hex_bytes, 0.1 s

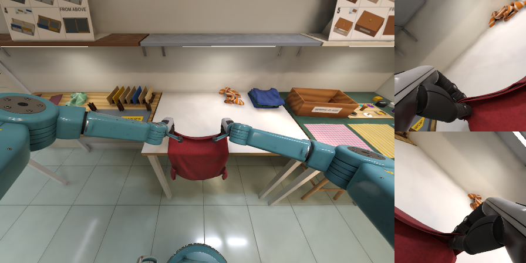R 135 491 470, 0 96 28, 1 -28 96, 0, tips 17 41 125, 21 53 126, 5 46 124. L -133 490 472, 0 96 28, -1 28 -96, 0, tips 18 -44 124, 22 -54 127, 4 -44 123. Base. Head 0 46. Camera 1340, 0 71 70, 100 0 0

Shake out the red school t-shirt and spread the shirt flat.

800800800800800800FFF8008008008008008008008008008017FF805800800800FFF8008008008008008008008008008F38007FB800800
